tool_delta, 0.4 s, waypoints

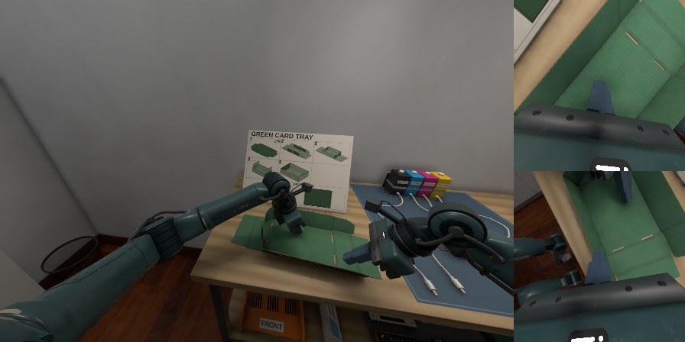R 226 386 265, -50 83 26, 45 -1 89, 0. L 137 443 407, 41 90 10, 21 1 -98, 0. Base. Camera 464, 0 48 88, 100 0 0

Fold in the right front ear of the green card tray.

R480474491503501496501 L497500507 B500500500
